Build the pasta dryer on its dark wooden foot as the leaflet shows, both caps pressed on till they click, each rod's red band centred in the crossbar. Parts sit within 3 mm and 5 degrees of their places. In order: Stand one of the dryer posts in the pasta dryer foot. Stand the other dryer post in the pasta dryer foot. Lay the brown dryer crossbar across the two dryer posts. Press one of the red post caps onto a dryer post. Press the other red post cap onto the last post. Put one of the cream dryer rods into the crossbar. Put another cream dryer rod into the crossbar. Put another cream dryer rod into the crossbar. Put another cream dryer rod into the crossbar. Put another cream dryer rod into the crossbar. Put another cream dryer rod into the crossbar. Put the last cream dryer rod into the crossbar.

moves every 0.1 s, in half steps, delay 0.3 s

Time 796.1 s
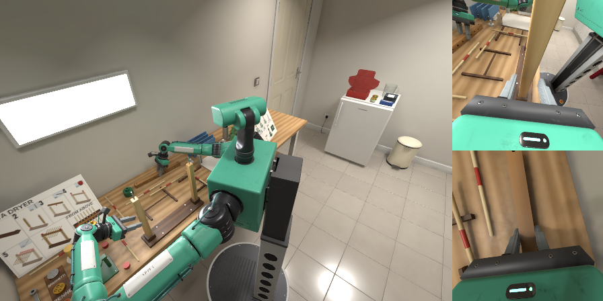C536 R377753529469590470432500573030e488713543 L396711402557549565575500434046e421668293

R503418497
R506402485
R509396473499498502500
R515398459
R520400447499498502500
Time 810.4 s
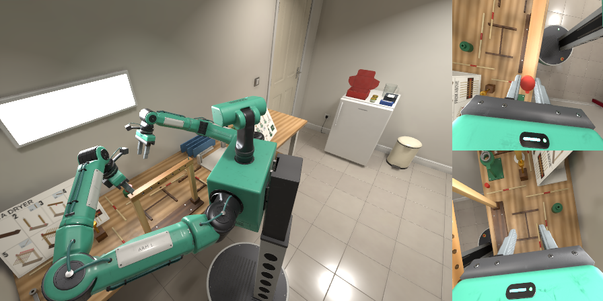C536 R389669474472590467425501566050e464667544 L400662407519595523575501434029e413633307

L504514501
L504516501
L502516501
L502516501
L504514501
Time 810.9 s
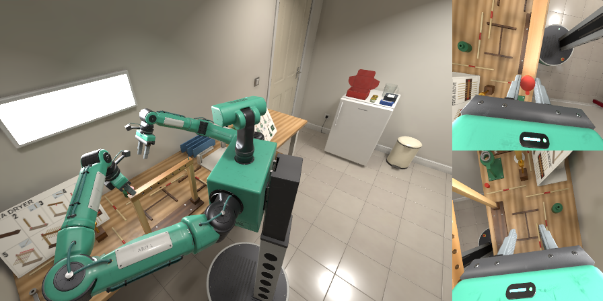C536 R388669474472590467425501566050e464667544 L400666407520595523575501434029e413635306

L504520501
L502520501
hold
hold
hold
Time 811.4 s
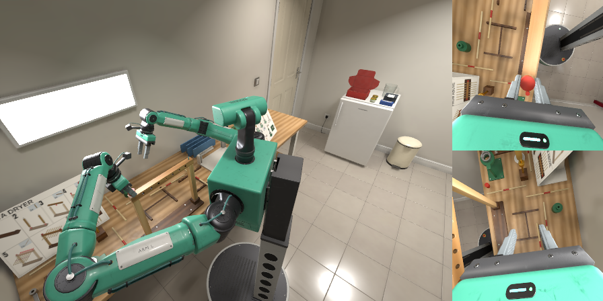C536 R389669474472590467425500566050e464667544 L400668407519595524575501434029e413635306

L502512501
L502506501
L504500501498500499500
L504496501
L504494499498502499500
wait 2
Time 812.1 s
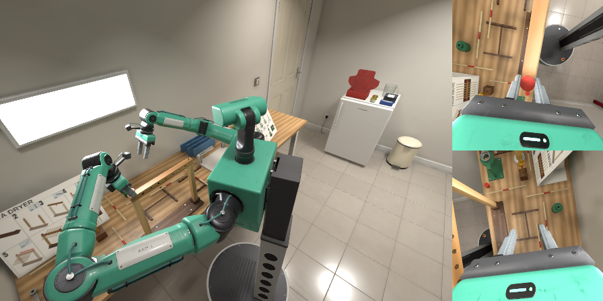C536 R388669474472590467425501566050e464667544 L400668407520595523575501434029e413635306

hold
hold
hold
hold
L504498501
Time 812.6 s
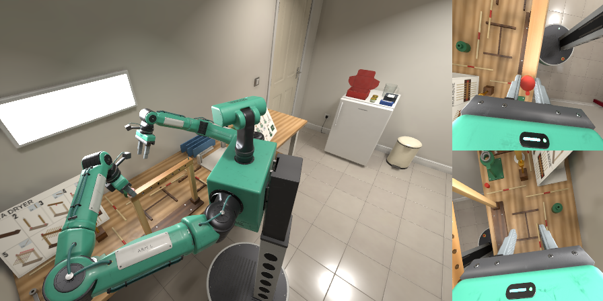C536 R388669474472590467425501566050e464667544 L400668407520595523574501433029e413635306

L504500501498500499521
hold
hold
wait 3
L504482501e501486504
L501466496
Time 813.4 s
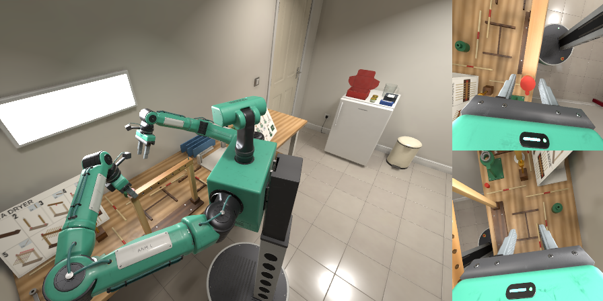C536 R388669474472590467425501566050e464667544 L400668407520595522574500433050e413635306

L485470479499502504500
L467490460497506505500
L453526444496508507500
L447558436496510507500
L451576435495510509500
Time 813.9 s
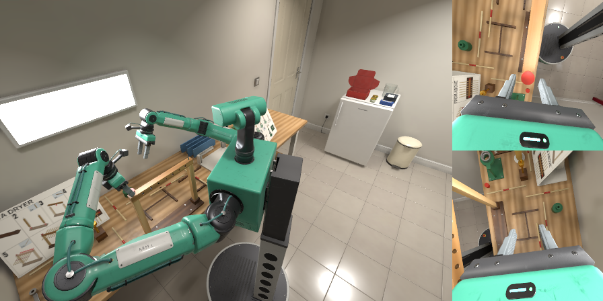C536 R389669474472590467425501566050e464667544 L396664403519596521573501432050e414633305

L455580438494512509500
L460584442494512509500e515530475
L461590444494512509500e517526474
L466590447495514511500
L472592449493516511500
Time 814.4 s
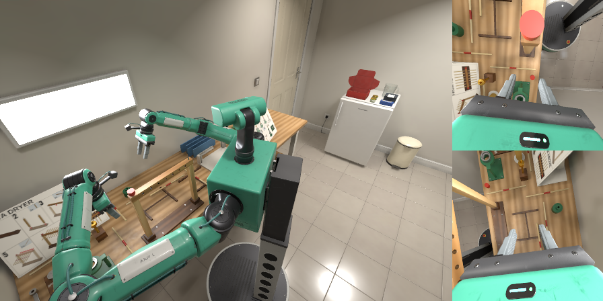C536 R388669473472590467425501566050e464667544 L384680388514598516567502425050e418641298

L479598453493518511500
L488600461493518511500
L496604468493520511500
L507604475494522509500
L519608484492524508500e501524498
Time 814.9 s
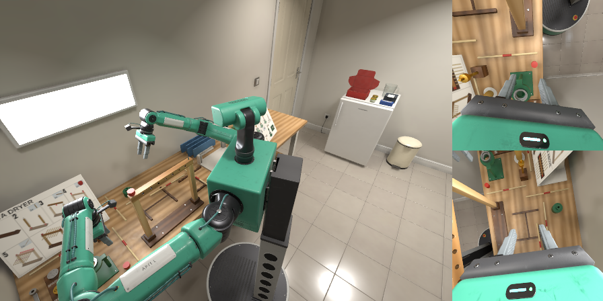C536 R388669473472590467425501566050e464667544 L375709374507599508554503416050e423651291

L527602493494522509500e495518505
L529590501494518507500
L528574505495514505500
L521554508497508503500
L511536505499504502500
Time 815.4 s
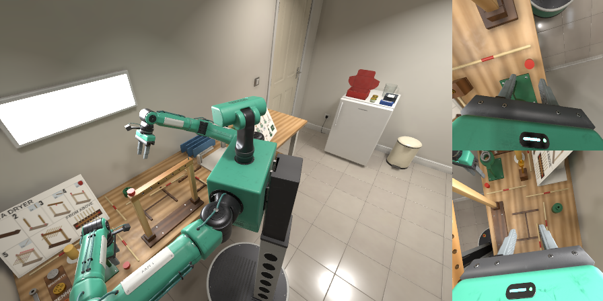C536 R388669474472590467425501566050e464667544 L379734370502600502537501407050e424656290

L506518502
L504506501
hold
hold
hold
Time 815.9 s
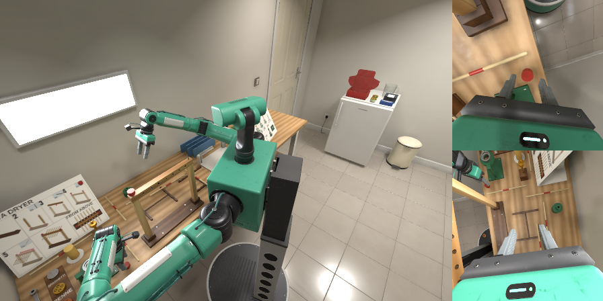C536 R388669473472590467425501566050e464667544 L382745371500600500532500405050e422660291

L502498501
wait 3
L502510501
L502524501
L502532501
L502532501
L502530501
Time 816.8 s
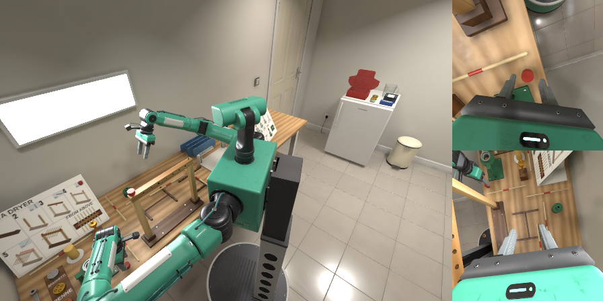C536 R389669474472590467425501566050e464667544 L382747371500600500532500405050e422660291

L502524501
L502514501499502502500
hold
hold
L504496501500500500460
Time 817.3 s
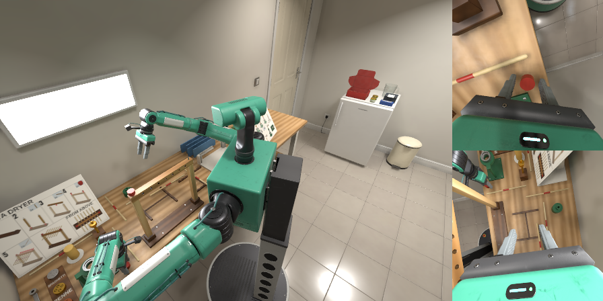C536 R388669473472590467425501566050e464667544 L382755371500600500532500405050e421663293

L504496501500500500460
L502498501500500500460
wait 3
L503496503500500500464
hold
L502498501
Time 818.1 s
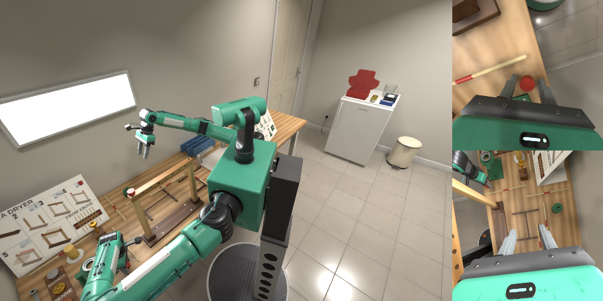C536 R388669474472590467425501566050e464667544 L382755371500600500531500405036e421664293

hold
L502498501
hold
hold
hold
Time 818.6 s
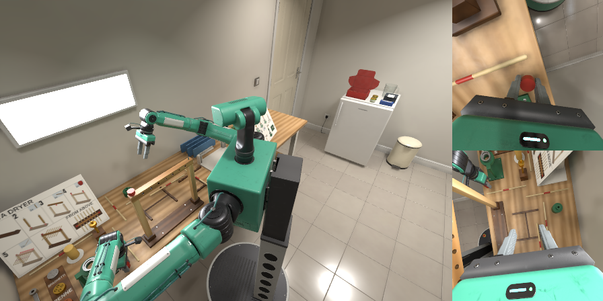C536 R388669474472590467425501566050e464667544 L382755371500600500531500405029e421664293

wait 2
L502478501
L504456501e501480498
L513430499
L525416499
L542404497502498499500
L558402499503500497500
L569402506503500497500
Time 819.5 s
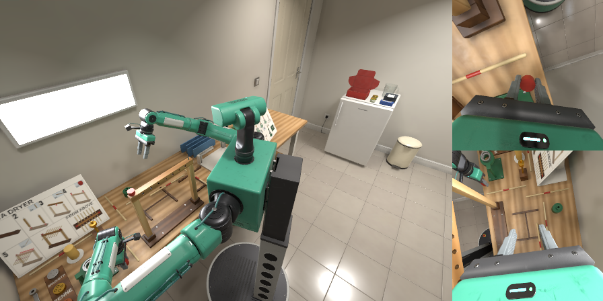C536 R388669474472590467424501566050e464667544 L383745371499600500531501405029e422660291

L573406513
L575408522501500496500
L575408530503500497500e502476501
L573412538e489472511
L573414544e476472520
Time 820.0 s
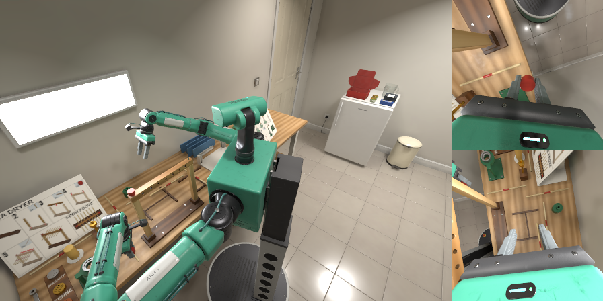C536 R389669474472590467425501566050e464667544 L400718372501600503532502405029e431654283

L569418552501500498500e463466536
L569418560
L565422567
L561424574
L557428580
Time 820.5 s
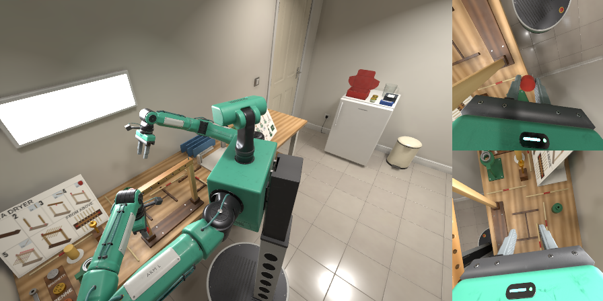C536 R389669473472590467425501566050e464667544 L418696384501600504532503405029e426646289

L556430583e445430595
L553434589
L548438592
L546442597500500500500
L542448598
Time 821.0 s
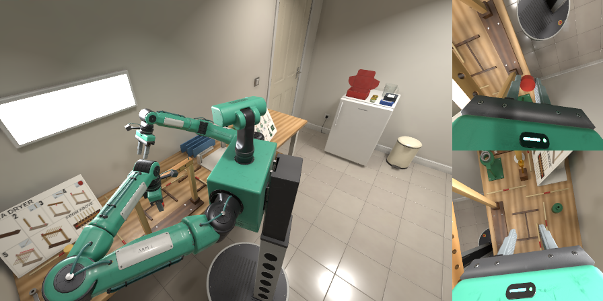C536 R388669474472590467425501566050e464667544 L431680401502600504532503405029e414633306

L539450602500500500500
L535454602499500502500e493444620
L534458606e500448622
L530462605499500502500e508458618
L525470606498500501500e512468617
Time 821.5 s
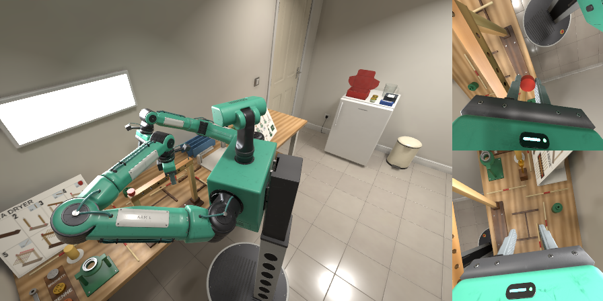C536 R388669474472590467425501566050e464667544 L442666427502600503532502405029e406617336

L521478607
L517488598499500502500
L513498582499500502500
L508510554
L504516530
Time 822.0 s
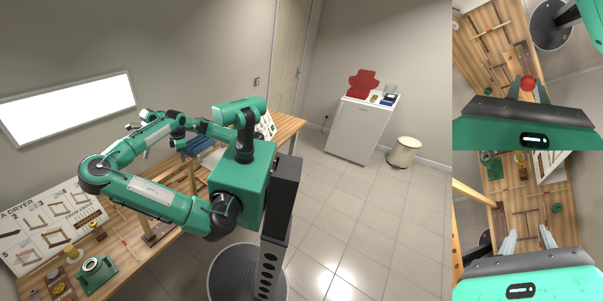C536 R389669474472590467425501566050e464667544 L449658455501600501532500405029e408605367

L501514511
hold
hold
L502498499
hold
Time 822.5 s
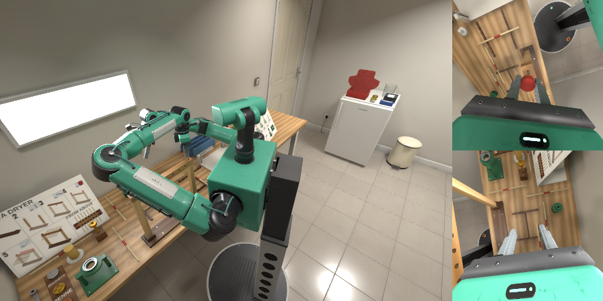C536 R389669474472590467425501566050e464667544 L450661466500600500532500405029e410606381

hold
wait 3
L501498496
L502500494
hold
hold
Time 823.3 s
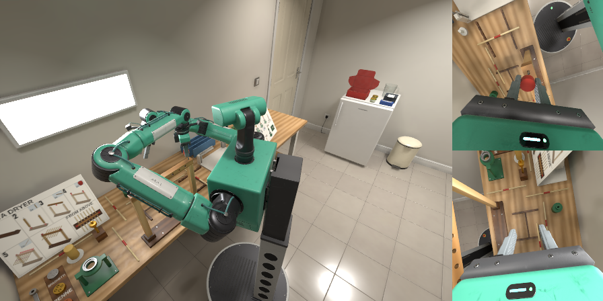C536 R389669474472590467425501566050e464667544 L450661466500600500532500405029e410606381

hold
L508506500
L515514500
L513518499
L504514499
L501514498
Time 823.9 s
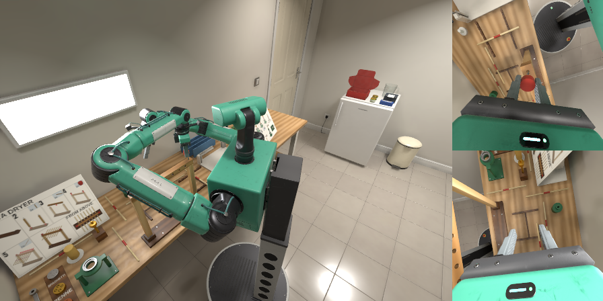C536 R389669474472590467425501566050e464667544 L451662466500600500532500405029e410606381

L501514496
L503516497
L502516499
L502516499
L501516498
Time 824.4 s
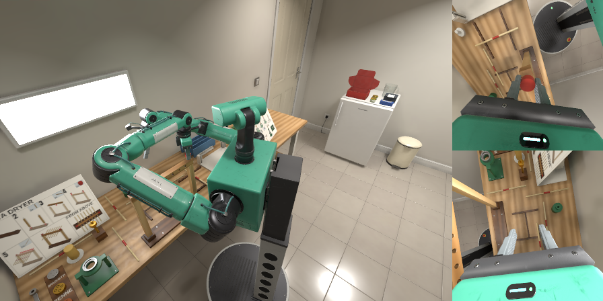C536 R389669474472590467425501566050e464667544 L452666466500600500532500405029e409608383

L501516498
L501520496
L501520496
hold
hold
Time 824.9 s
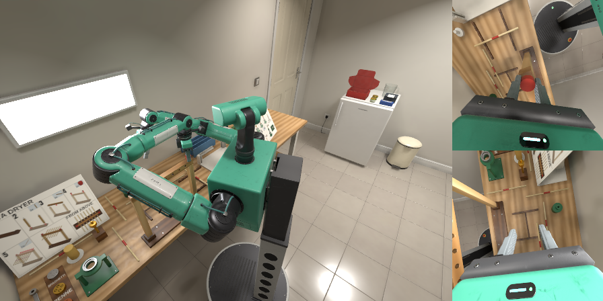C536 R389669474472590467425501566050e464667544 L452669466500600501532501405029e409609383

L501512498
L501504496
L501498496498500501500
L503494497
L503492497
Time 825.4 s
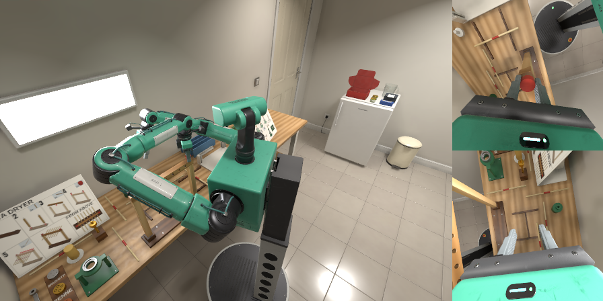C536 R389669474472590467425501566050e464667544 L452669466500600501532501405029e409609383

L503492497498500499500
Le502494501
hold
hold
hold
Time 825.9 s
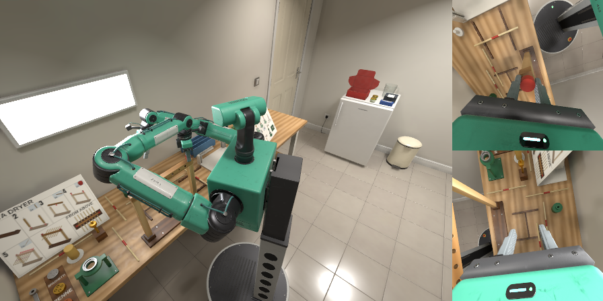C536 R389669474472590467425501566050e464667544 L452669466500600500532500405029e409609383

hold
L503498497
L503502497498500499521
hold
hold
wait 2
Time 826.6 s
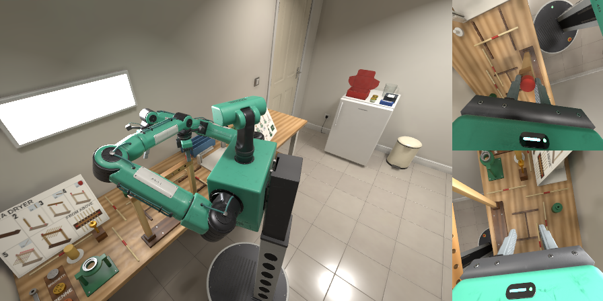C536 R389669474472590467425501566050e464667544 L452669466500600500532500405041e409608383

hold
R499514502502500499500 L501480496
R495534509505502497494 L500462492
R491558516506502493500 L498450470
R487578524508500492495 L493450442
R484590527510500492500e508530502 L488462412
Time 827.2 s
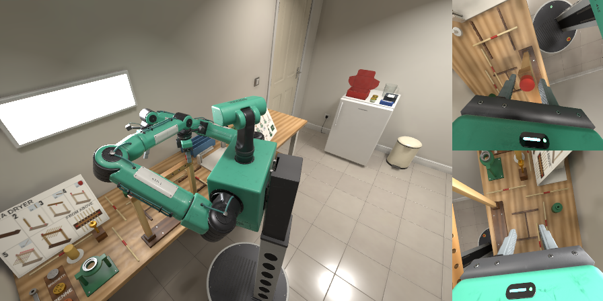C536 R388670474472591468424501566050e464667544 L452668466500600499532499405050e410607383

R483598526510502492496e508528502 L485478393498500501500
R484598529512502493500 L486488384
R485600531512502493496 L486490384
R487600534511500490500 L486492384
R487598534511500490500 L485494388498500499500
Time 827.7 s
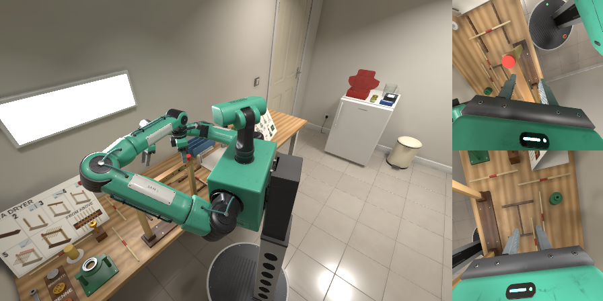C536 R385690481478594475425501566036e466674545 L449658450500600499532499405050e409605366

R487598532513502491500 L485494388
R487600532513502491500 L485492388e520532379
R487602532513502489500 L486490391e528534379
R490598530514502487497 L486490399500500500500
R493584525513502489500 L489492427
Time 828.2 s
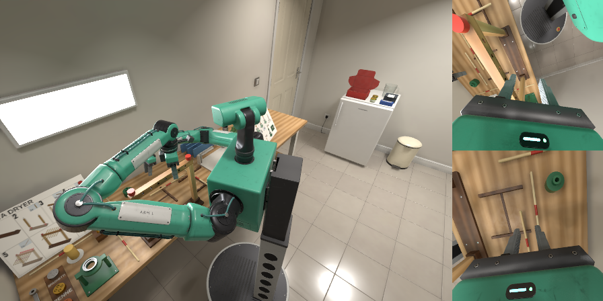C536 R380717489486598484426500567032e467682543 L444656421499600499532499405050e409610336

R496572522511500490500 L492492452501500498500
R500552516510500492500 L497492479
R501534511508500494500 L502496494
R503516505
R504506501
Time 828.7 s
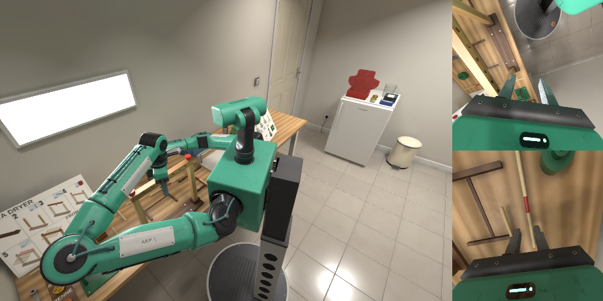C536 R377741496497600495427501568029e464689537 L440654398500600500532500405050e416618311

R502500501
hold
hold
hold
L504498501
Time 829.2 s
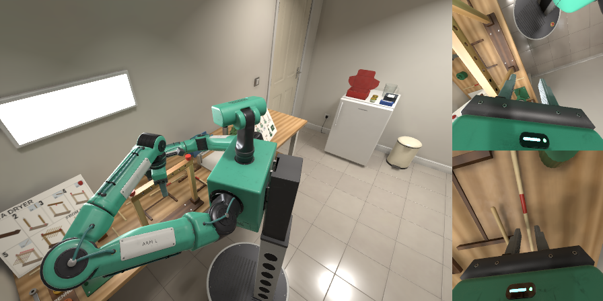C536 R377746498500600499427501568029e463690534 L440654397500600499532499405050e416619310

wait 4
R502498499 L503498503
hold
L503498503
hold
hold
R502508501502502499500
R504520501
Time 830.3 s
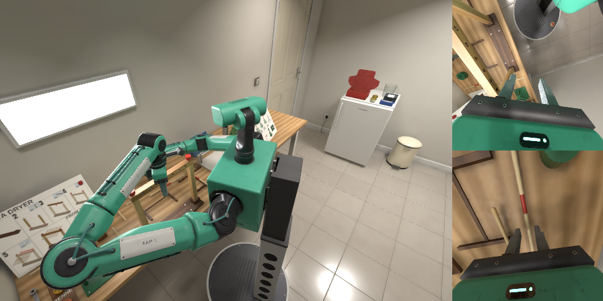C536 R377746497500600499427501568029e463690534 L440653398500600499532499405050e416619310

R504528501
R503528503e498506493
R501526502
R502520501
R502512499
hold
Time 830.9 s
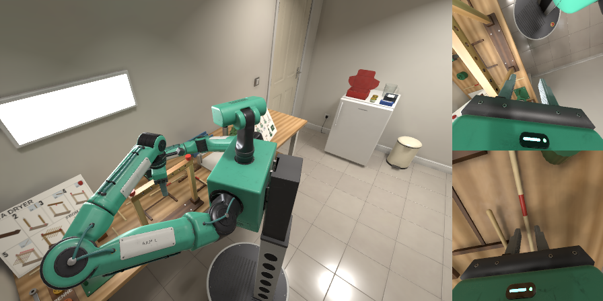C536 R377752497501600500427501569029e463692533 L440653398500600499532499405050e416619311

hold
R504498501500500500471
hold
R502498501
hold
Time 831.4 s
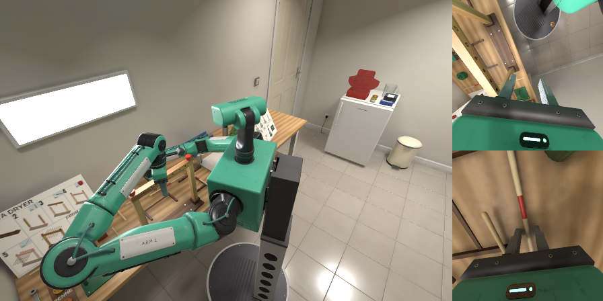C536 R377755497500600500427501569029e463693532 L440653398500600499532499405050e416619311

hold
hold
R502480501
R502460501500498500500
R504442501500488500500
R505434503500476500500
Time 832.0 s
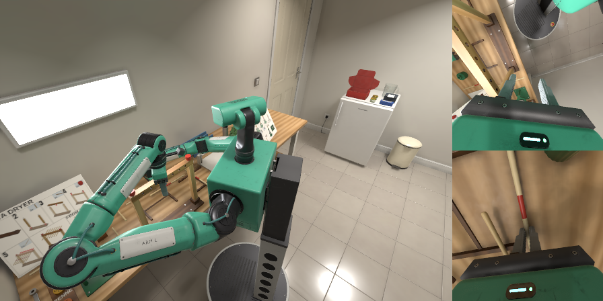C536 R377755497501600500427501569009e463693532 L440653398500600499532499405050e416619311

R507430506500466500500
R507430506502462501500
R509436505502464501500
R511436507502464501500
R514440508502462501500e502464517
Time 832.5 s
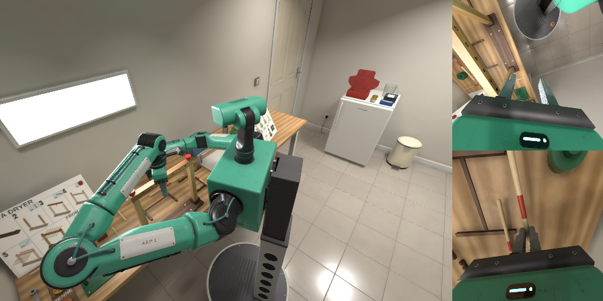C536 R378738498500600500414500551009e463685536 L440653398500600499532499405050e416619311

R516438509502462501500
R518438509500462500500
R521438508500462500500
R523436506502462501500
R526434505502464499500
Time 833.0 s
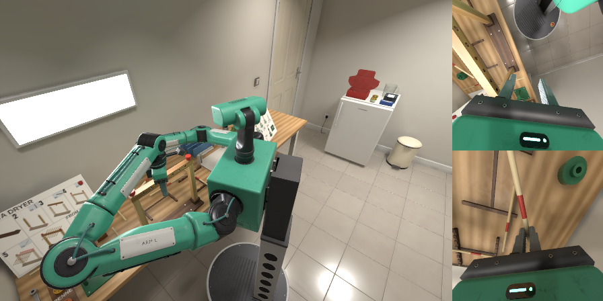C536 R381722500499600502402498519009e464676541 L440653398500600499532499405050e416619311

R526432503501464498500
R529430501501462498500
R531428502501462498500e510454517
R532426498501462498500e510438517
R533426494501462498500e510434515
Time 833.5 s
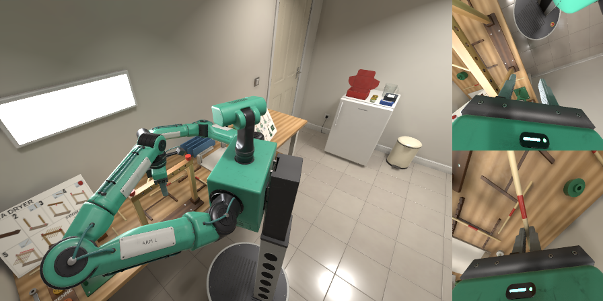C536 R387705501498600503401499485009e467668546 L440653398500600499532499405050e416619311

R533426492499462498500e513432514 Le498502501
R536428491499462498500e515434512
R534432488499464498500e514434508
R532442488499468498500e510446503
R528454487499472498500e510460503
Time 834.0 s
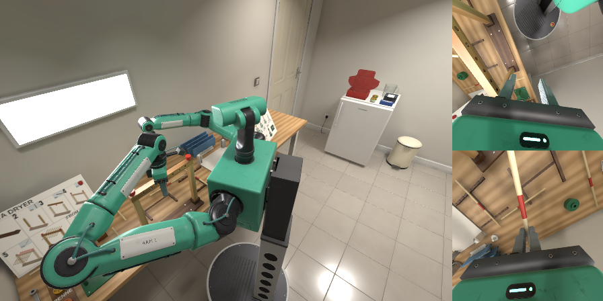C536 R395686500499600502412500452009e470651551 L440653398500600499532499405050e416619311

R524466488499476498500e506466500
R520476489500478500500e506472500
R517484490500482500500
R515488492500484500500
R512492493498488499500
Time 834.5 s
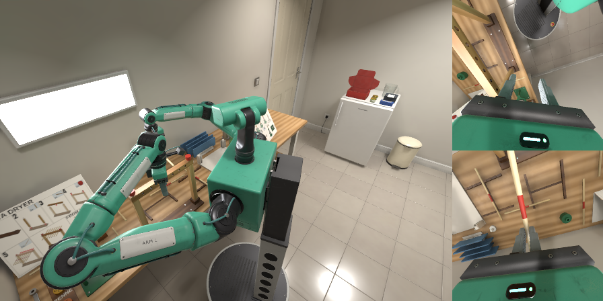C536 R401676497500600501426501433009e473641552 L440653398500600499532499405050e416619311

R510496494500490500500
R507498498
R505498497500498500500
hold
hold
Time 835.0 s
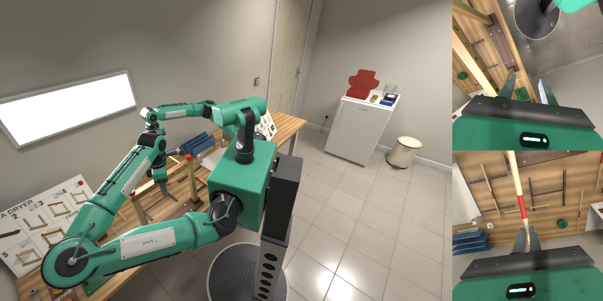C536 R404674495500600501435501424009e474639552 L440653398500600499532499405050e416619311

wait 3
R507498496500500500507
R510498492
R513498489
R516498488499500498500
R518498486499500498507
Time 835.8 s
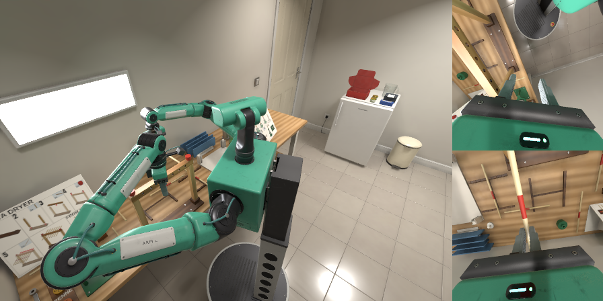C536 R404674494500600501435501424009e474639552 L440653398500600499532499405050e416619311

R521498485
R524498481
R527498478
R530498475
R534498472e502494501
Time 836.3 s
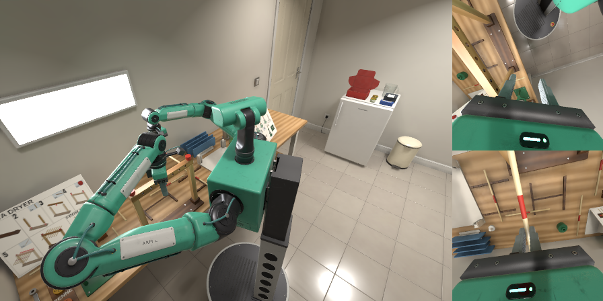C536 R408674491501600501435501424009e474639552 L440653398500600499532499405050e416619311

R542498466e502492501
R548498461e499494498
R553498458e499496498
R553498458
R553498458
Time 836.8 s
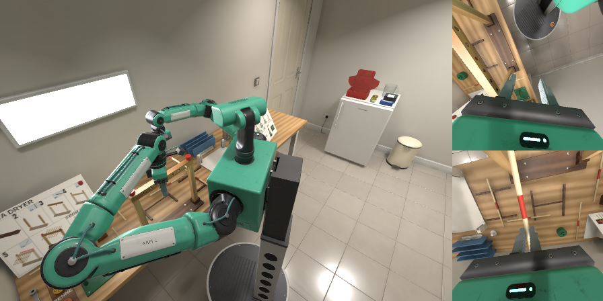C536 R416674484500600501435501424009e475638552 L440653398500600499532499405050e416619311

R551498458
R548500461
R542498466
R534498474
R523498483
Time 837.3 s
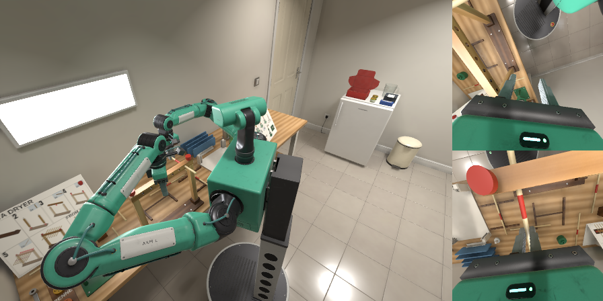C536 R428674473500600501435501424009e474637551 L440653398500600499532499405050e416619311

R513500491
R507500496
hold
hold
hold
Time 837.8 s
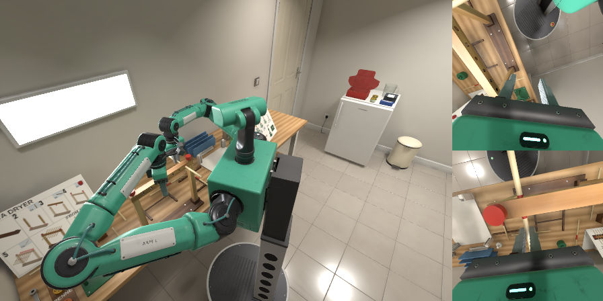C536 R436674467501600501435501424009e472636550 L440653398500600499532499405050e416619311

R502498501499500502513
hold
hold
hold
hold
hold
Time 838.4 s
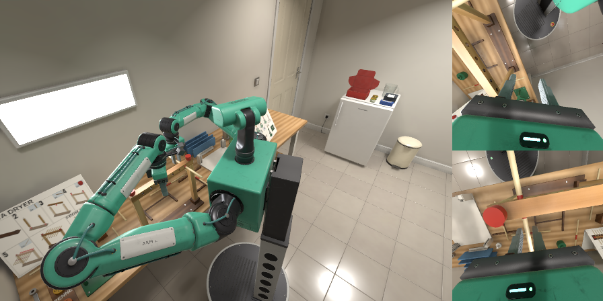C536 R436674467500600501435501424022e472636550 L440653398500600499532499405050e416619311

R504482501e501486496
R503464503500502500500e505476497
R502456517500512500500
R500460537500524500497
R497474564499534502500
R494490585499538504500
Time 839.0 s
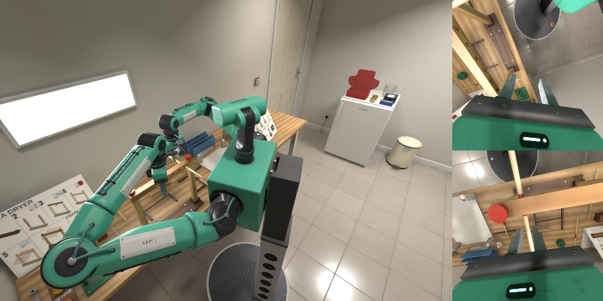C536 R436669468500600501434501425022e473633550 L440653398500600499532499405050e416619311

R492510591499538502500
R488526590499536502500
R484538583499538502500e548524536
R480548573499538502500
R478556567499538502500
